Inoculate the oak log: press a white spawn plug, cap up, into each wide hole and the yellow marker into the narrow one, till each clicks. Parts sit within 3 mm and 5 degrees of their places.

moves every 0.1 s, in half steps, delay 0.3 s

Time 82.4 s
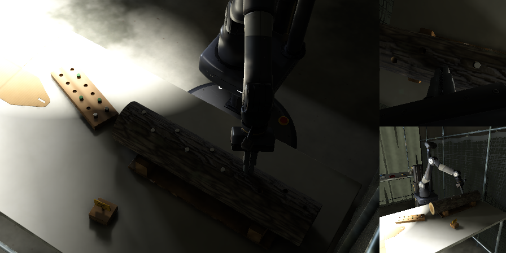C555 R555843452500594466400500502008e558756551

R407492553500530500500
R406496556500536500500
R402498557500538500500
R400498557500538502500
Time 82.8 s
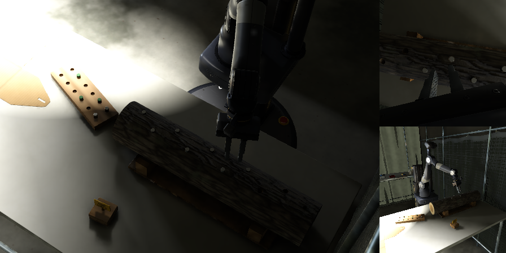C555 R542838459496594466401500514024e555753557

R403496554500536502500
R401498555500538500500
R401496555500538500500
R402498557502538502500
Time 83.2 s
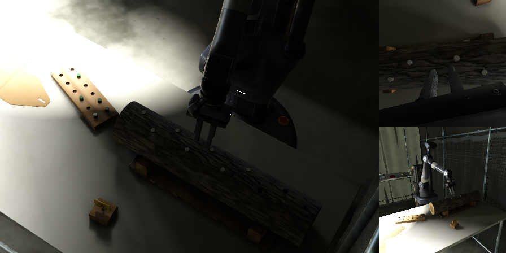C555 R521838472486594469409500541024e551750565

R404498556500538502500
R402496557500538500500
R404496556500538500500
R403498554500536502500
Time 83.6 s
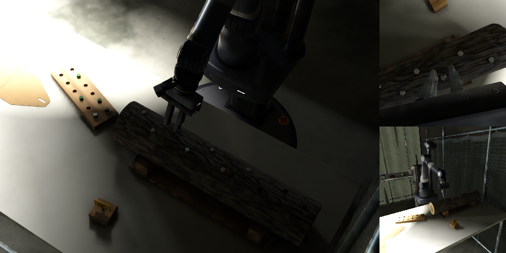C555 R500837484478594474424500565024e548749569

R405500554500522502500
R404504556
R403510554
R405518554
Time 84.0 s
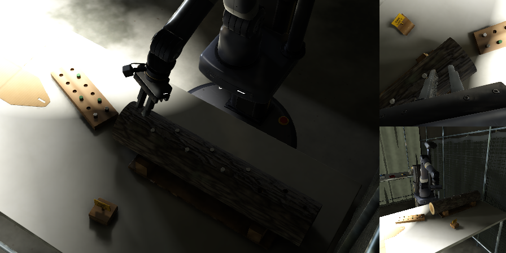C555 R479837496472594481444500583024e543749571

R409530551
R414542548
R431564540
R445584531
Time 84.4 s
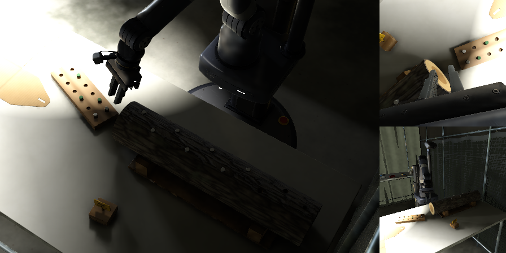C555 R457840509472594481445500584024e535751571

R465592520
R482590512
R493570506
R498542502
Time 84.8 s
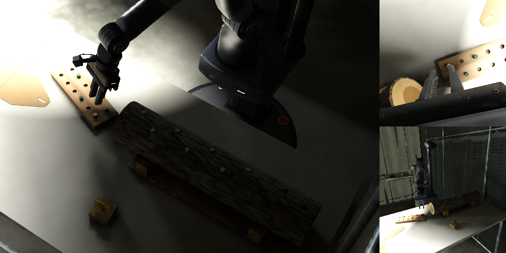C555 R443856517472594481445500584024e522756569

R500518502
hold
hold
hold
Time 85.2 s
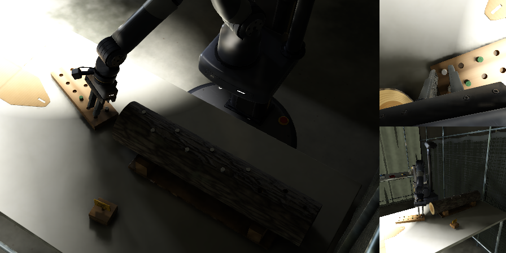C555 R442869518471594481445500584024e515761565

hold
hold
R502498500
R504498499
R502498500
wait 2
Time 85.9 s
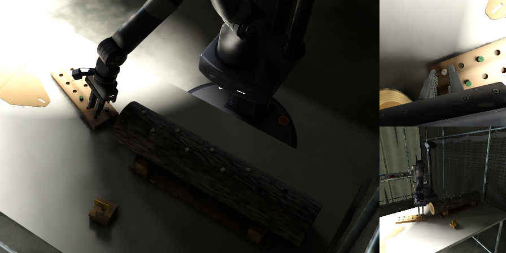C555 R442870518471594481445500584024e515761565

R500504500
R500510500
R500518500
R500522502
R500518502
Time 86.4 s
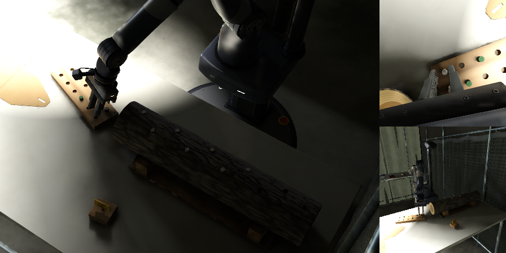C555 R442870518471594481445500584024e515761565

R500512502
hold
hold
R500500500500500500476
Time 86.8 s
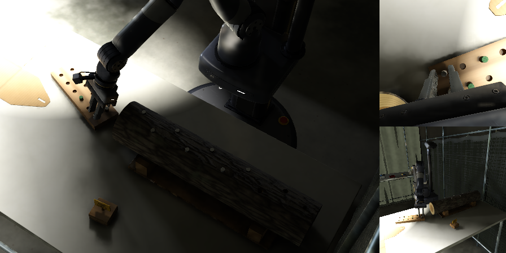C555 R442874518471594481445500584024e513763564

hold
hold
hold
R502496502
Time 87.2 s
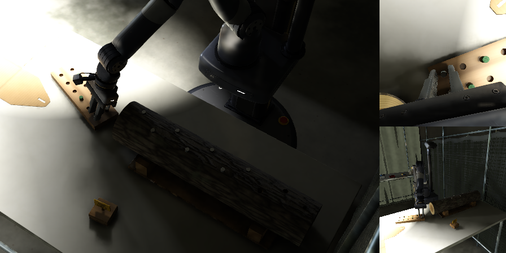C555 R442875518471594481445500584021e512764564

R502484502
R500468502
R500442500
R504416499
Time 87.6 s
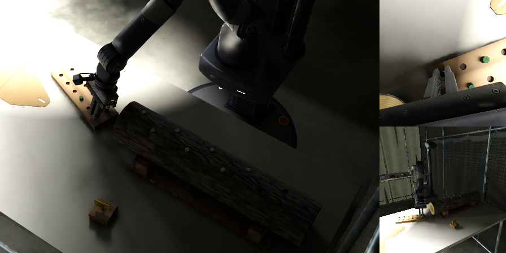C555 R442875518471594481445500584011e512763564

R510400498500494500500
R513396495500488500500
R520398489500482500500
R531404481500480500500
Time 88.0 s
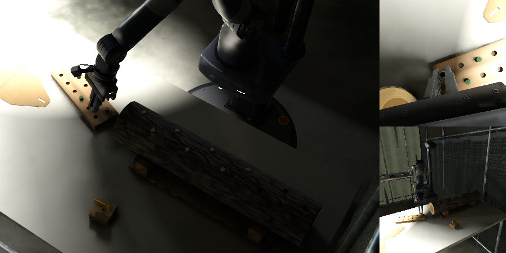C555 R442863517471594481445500584011e518759567

R543428472500480500500
R554458468500482500500
R570478456500482500500
R584492447500480498500
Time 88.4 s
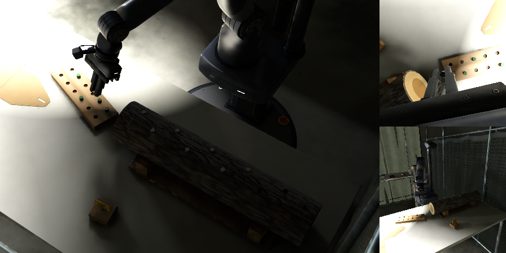C555 R446840515473594478436500577011e527753572

R588500444500478498500
R588500444500478500500
R590498445500478500500
R592498443500478498500
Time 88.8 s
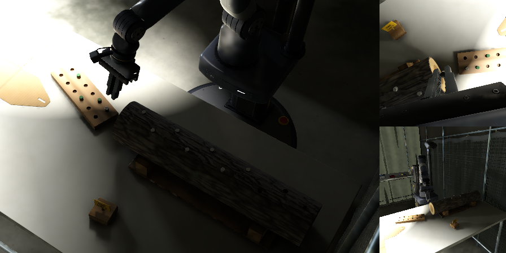C555 R461835505477594474425500566011e535751573

R590498443500478498500
R590498443500476500500
R588498446498478500500
R590498445498478498500
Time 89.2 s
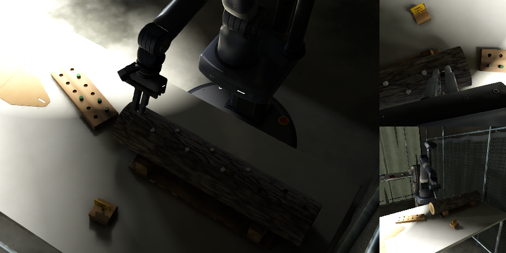C555 R481835491482594471415500553011e541749571

R590498443500478498500
R590496443500478500500
R588498446500478500500
R588498446500478498500
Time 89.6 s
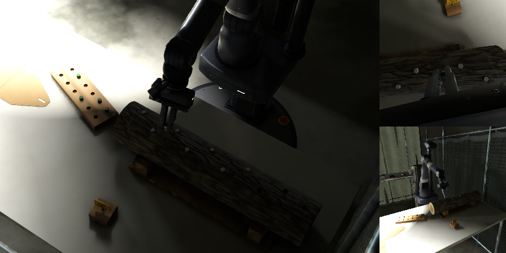C555 R501834478487594468407500538011e545750568

R588496444500478498500
R588498446500478498500
R590500445498478498500
R590500443498478500500
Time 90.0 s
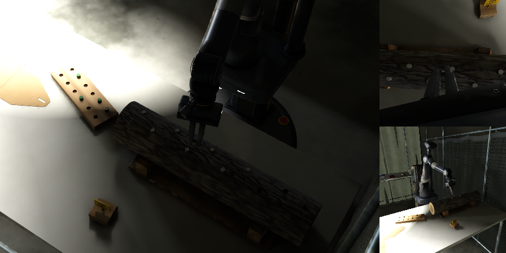C555 R520834465492594467402499521011e549751561

R590502443500480500500
R586506446500486498500
R581510449498492498500
R574512455
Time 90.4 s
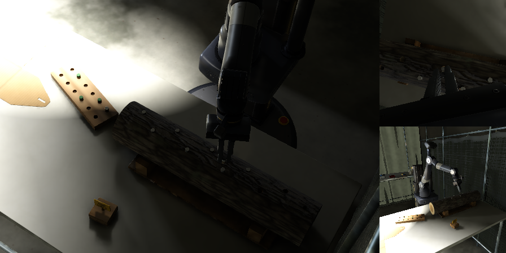C555 R540834452498594466400500505011e553755553

R554510468
R533506481
R513502493
R504500499
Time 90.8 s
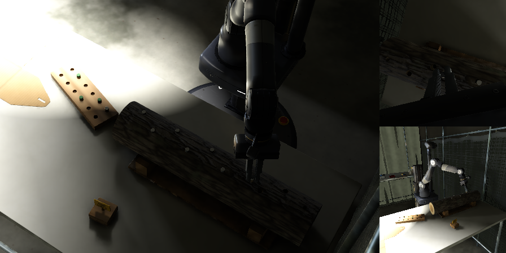C555 R558837440501594466400500498011e558760543

hold
hold
hold
hold
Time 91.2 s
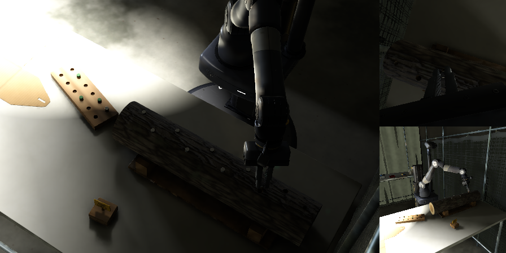C555 R563838437501594466400500498011e560762540

R497498505
R497496505
hold
R498498502
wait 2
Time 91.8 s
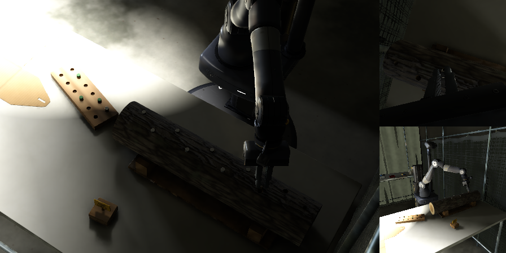C555 R563838437501594465400500498011e560762540

R500504502
R500508502
R500512502
R499512504
R499514504
R498512502
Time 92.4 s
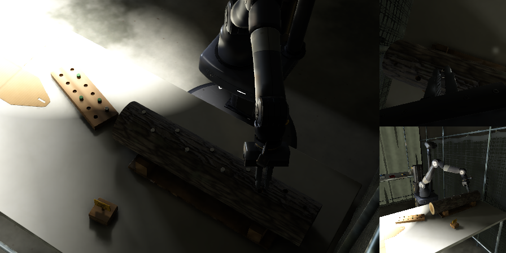C555 R563839437501594465400500498011e560762540

R498512502
R498512502500500500510
R501508504502500500507
hold
